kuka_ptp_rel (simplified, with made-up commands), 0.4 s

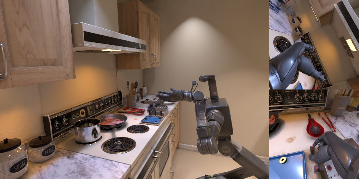R joints 114 28 -94 91 -122 66 -66, 661 -38 55, 29 50 -82, 87 -50 0, 17, tips 15 24 124, 15 69 126, 6 43 74, -10 40 66, -21 39 60. L joints 39 75 39 136 62 -78 138, 395 373 356, 83 -53 17, -55 -83 11, 96, tips 15 12 123, 21 -106 124, 4 -106 125, -13 -107 122, -28 -104 102. Torso joints 171. Base. Camera 117 1536 567, 40 -90 -16, -91 -40 -4

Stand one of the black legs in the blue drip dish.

R: PTP_REL {A1 -0.03, A2 0.12, A3 -0.01, A4 0.11, A5 -0.03, A6 -0.02, A7 0.01}
R: GRIP(7.6)
R: SET_thumb({thumb_x 0.2, thumb_y 5.5, thumb_z 0.4})
R: SET_index({index_x 0.7, index_y -6.0, index_z 0.8})
